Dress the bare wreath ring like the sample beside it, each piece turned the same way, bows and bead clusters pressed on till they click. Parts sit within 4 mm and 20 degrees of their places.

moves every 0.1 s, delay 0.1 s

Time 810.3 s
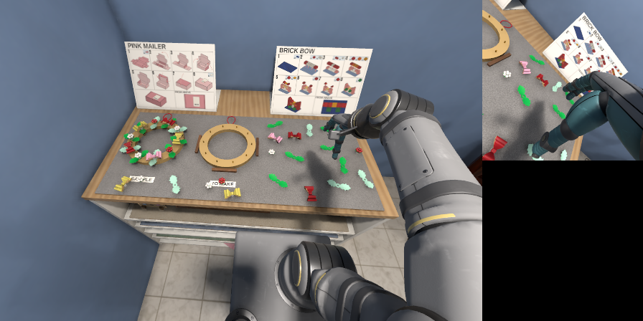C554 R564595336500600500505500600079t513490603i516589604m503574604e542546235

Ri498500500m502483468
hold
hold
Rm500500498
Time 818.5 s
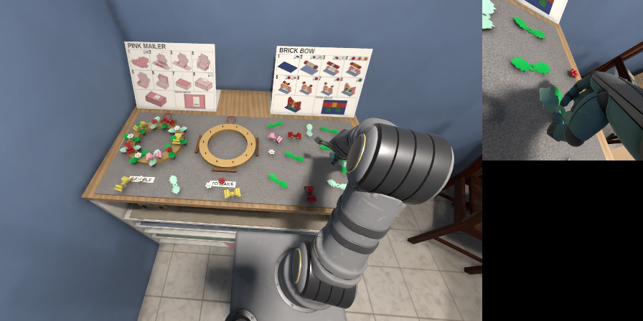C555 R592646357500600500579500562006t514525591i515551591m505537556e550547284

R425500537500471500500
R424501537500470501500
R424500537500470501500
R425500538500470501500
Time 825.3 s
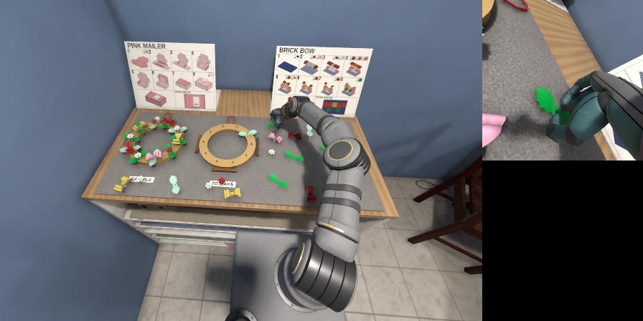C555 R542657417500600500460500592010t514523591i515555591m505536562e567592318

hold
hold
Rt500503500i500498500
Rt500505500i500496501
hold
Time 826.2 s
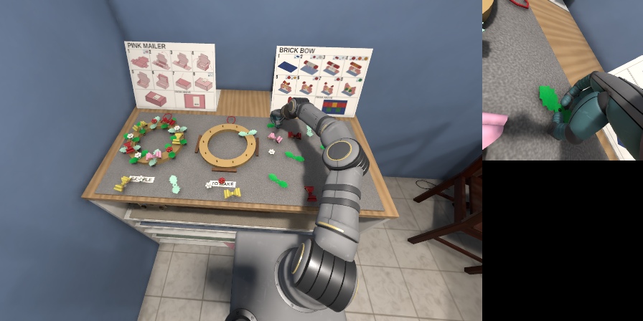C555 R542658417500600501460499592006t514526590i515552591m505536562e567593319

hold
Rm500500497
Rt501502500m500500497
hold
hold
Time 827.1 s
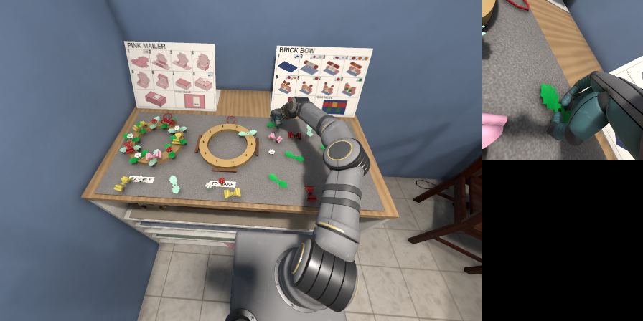C555 R542656417500600500459500591005t515526590i515552591m505536557e567592318

R436471488500482500500
R426481486500480500500i500497499
R420490485500479500500
R420496485500479500500
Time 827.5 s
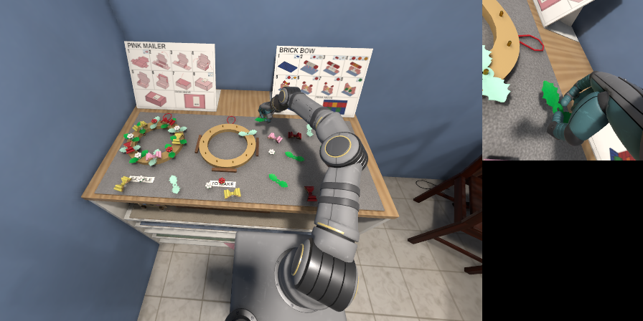C555 R525646414500600501445500584005t515526590i515551591m505537556e563587319

R428499486500481500500t500503499
R440499488500484500500t500502500
R461499492500489500500m500500501
Ri500498499
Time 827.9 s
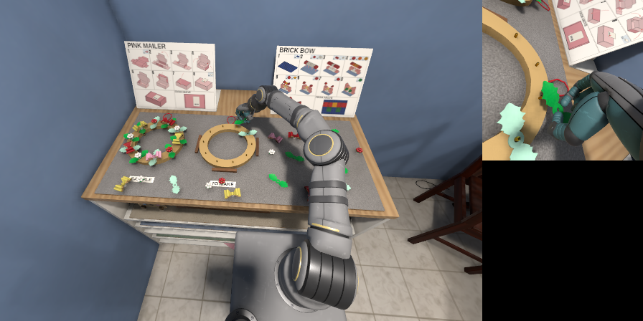C555 R502646409500600500429500570006t515526590i515551591m505537556e553588321

R493500498
hold
hold
hold
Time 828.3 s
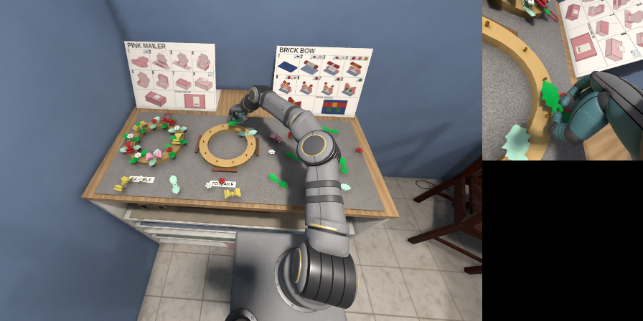C555 R496646408500600500425500566006t515526591i515551591m505537556e550590322

R501503501500493500500
R501506502500487500500
R501509503500481500500
R501511502500480500500
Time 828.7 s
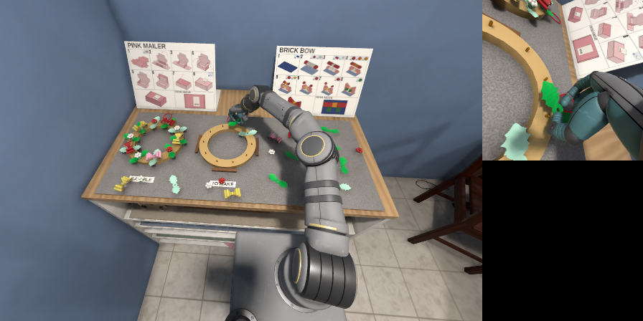C555 R496646408500600500422500562006t515526591i515551591m505537556e549592323

R501512501500485500500
R501512500
R501511500
R501509500
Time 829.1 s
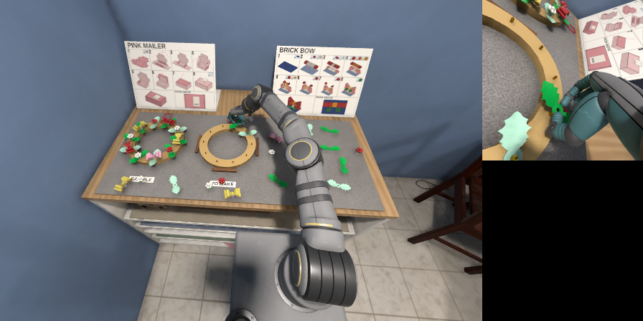C555 R496650409500600500412500547006t515526591i515551591m505537556e544599324

R500508499
R500507499
R501505500
hold
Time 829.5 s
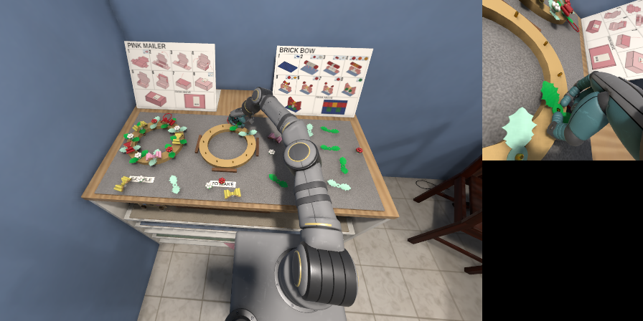C555 R496653409500600500412500547006t515526591i515551591m505537556e544601324

hold
hold
hold
Rt500501499i500499500
Rt500500501i500499500
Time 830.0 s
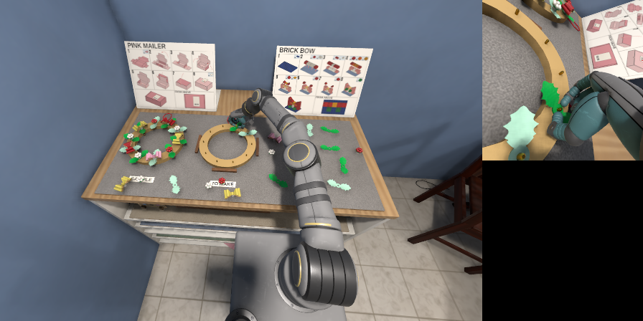C555 R496654409501600500412500547006t515526591i515551591m505537556e544601324

Rt500499500i500501500
Rt500498500i500502500
Rt500497500i500503500
Rt500498500i500503500m500500502
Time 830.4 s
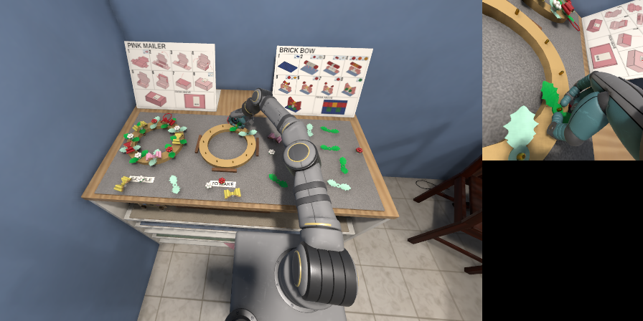C555 R496654409501600500412500547007t515525591i515551591m505537556e544601324

Rm500499504
Rm500499504
Ri500501500m500500504
Rm500500502
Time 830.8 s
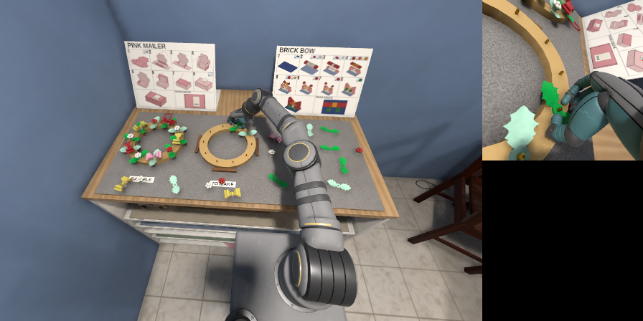C555 R496654409501600500412500547009t515523591i515554591m505537560e544601324

R502493499
R506483499500502500500m500500501
R521478499500508500500
R545482499500517500500e549472490
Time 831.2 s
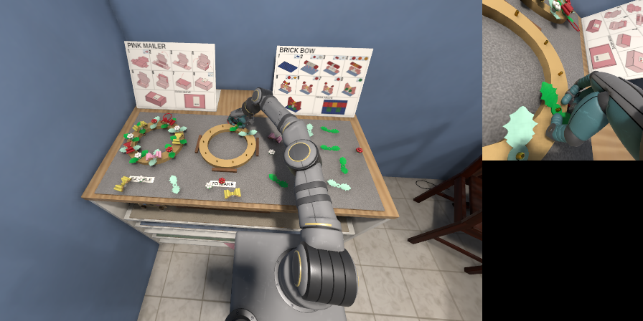C555 R497652409501600500412500547010t515523591i515555591m505537562e544600324

R568490498500525500500
R582496497500530501500
R587498496500532501500
R589500496500533501500
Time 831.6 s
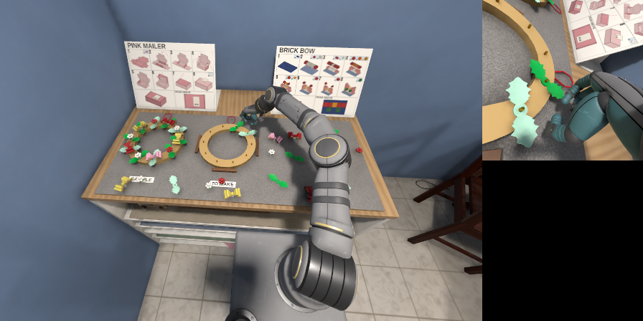C555 R514648409501600501424500565010t515523591i515555591m505537562e561591320

R590500497500534500500
R590500497499534500500
R590499498499534500500e520482479
R590499498500534500500e518487482
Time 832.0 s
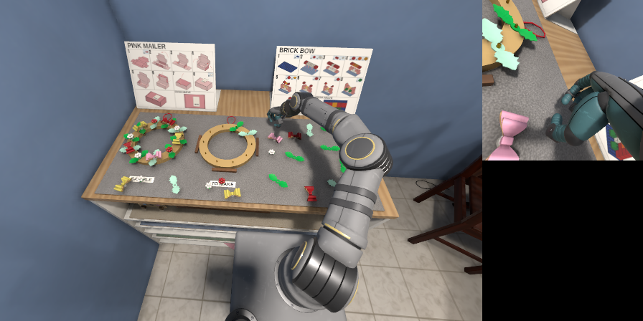C555 R542648408500600501453500588010t515523591i515555591m505537562e573582312

R590499498500534500500e513490486
R590500498500534499500e509494490
R589500498500533499500
R589499499500533499500
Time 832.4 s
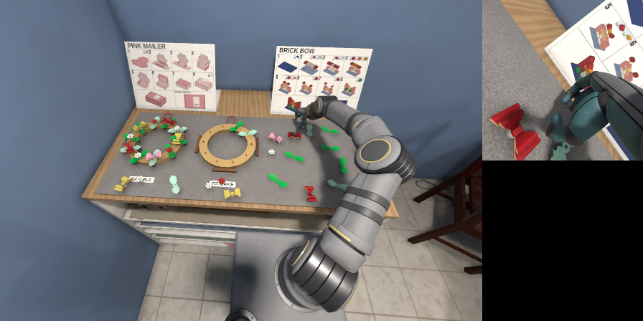C555 R566648408500600500484500599010t515523591i515555591m505537562e578578307

R584499499500531500500
R573499499500528500500
R555499499500521500500
R532499500500513499500
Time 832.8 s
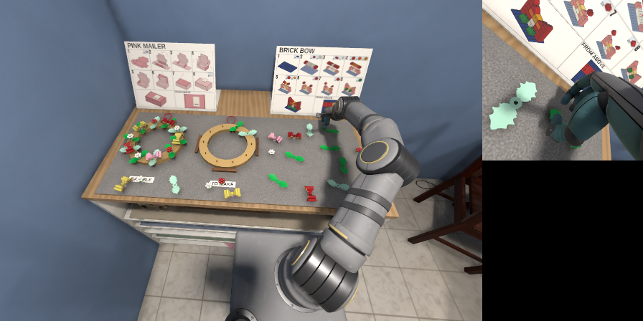C555 R597648407499600500523500597010t515523591i515555591m505537562e579581307

hold
R504500500
hold
hold
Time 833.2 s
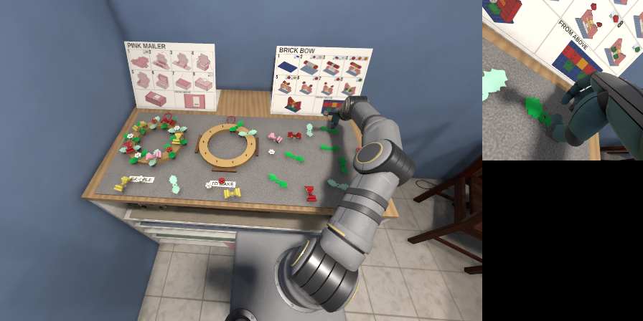C555 R605648407500600500534500594010t515523591i515555591m505537562e579582308

R501511501
R501522501
R501528501
R500526501
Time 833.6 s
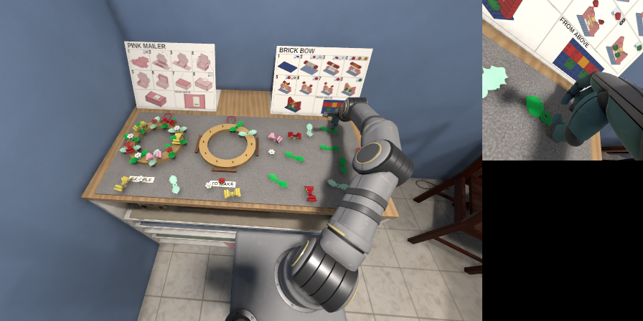C555 R605650408500600500534500594010t515523591i515555591m505537562e579584309

R500520500
R500514500
R500508500
hold
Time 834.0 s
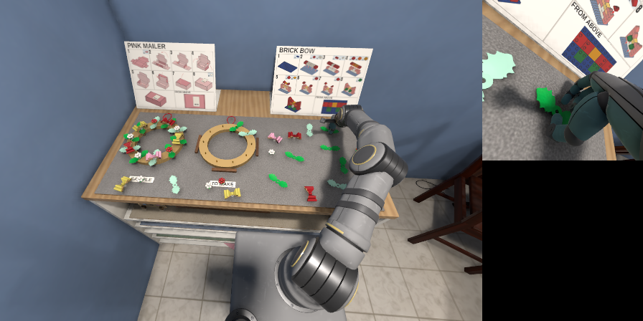C555 R605657408500600500534500594010t515523591i515555591m505537562e579587310

hold
Rt500503500i500498501
Rt500505500i500496501
Ri500495500
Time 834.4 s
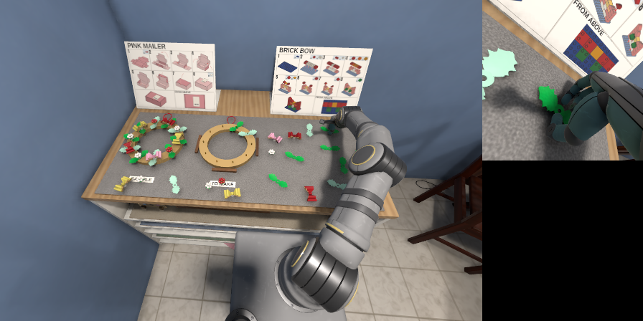C555 R605659408500600500534500594009t515524591i515555592m505537562e579587310

Ri500495500
Rt500498499i500499499
Rt500501498i500497498m500500498
Rm500500497
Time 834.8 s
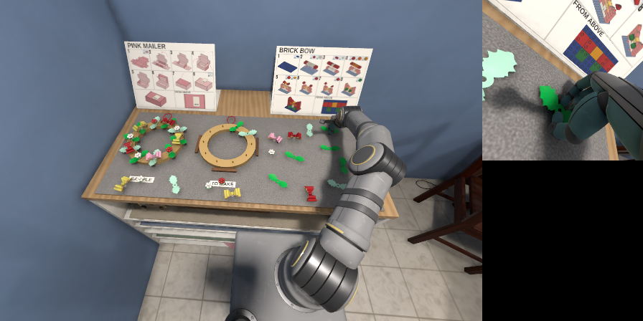C555 R605659408500600500534500594006t515526591i515552592m505537562e579587310

hold
Rm500500497
Rm500500497
hold
hold
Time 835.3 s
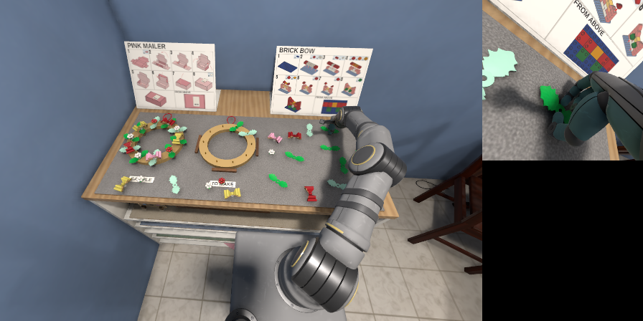C555 R605659408500600500534500594006t514526590i515552591m506537558e579587310

R498489499m500500498
R493477498
R477465495
R459462490
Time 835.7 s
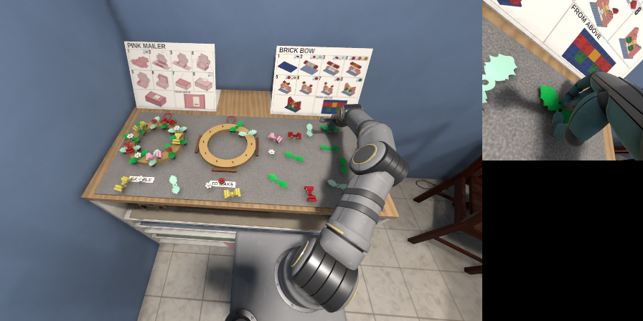C555 R605657407500600500534500594006t514526590i515552591m506537556e579586310

R441470485500501500500
R431480480500502500500e466451486
R425490479
R423496478500502500500
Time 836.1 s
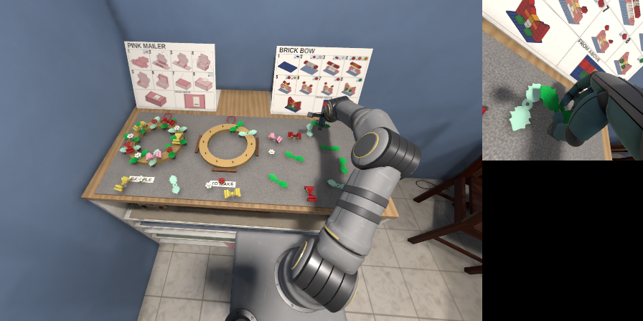C555 R586646403500600500535500594006t514526590i515552591m506537556e572571306

R422499479
R422499479
R423499479500502501500
R423499478
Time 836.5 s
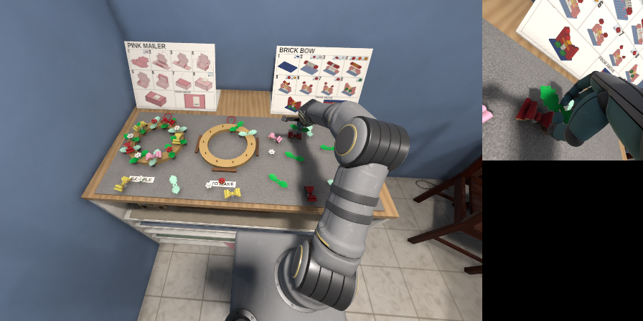C555 R565646397501600500536499593006t514526590i515552591m506537556e557560303

R423500478500502500500
R422500479499502500500e466491492
R422500479e469495494
R424500480499502500500e473498496
